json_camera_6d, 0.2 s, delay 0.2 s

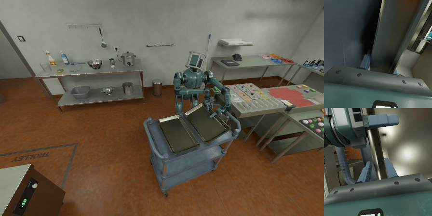R 534 1 1425, 32 87 38, -91 39 -13, 37. L 527 103 1368, -85 53 4, -40 -58 -71, 35. Base. Camera 1882, 3 -76 -64
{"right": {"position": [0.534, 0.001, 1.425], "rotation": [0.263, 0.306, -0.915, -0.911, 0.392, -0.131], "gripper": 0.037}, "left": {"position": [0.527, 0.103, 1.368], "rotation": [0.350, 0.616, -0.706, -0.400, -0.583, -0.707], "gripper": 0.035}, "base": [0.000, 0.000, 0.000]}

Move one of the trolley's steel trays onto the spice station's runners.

{"right": {"position": [0.533, -0.003, 1.424], "rotation": [0.262, 0.308, -0.915, -0.909, 0.397, -0.127], "gripper": 0.046}, "left": {"position": [0.526, 0.101, 1.366], "rotation": [0.351, 0.620, -0.702, -0.392, -0.583, -0.711], "gripper": 0.001}, "base": [0.000, 0.000, 0.000]}
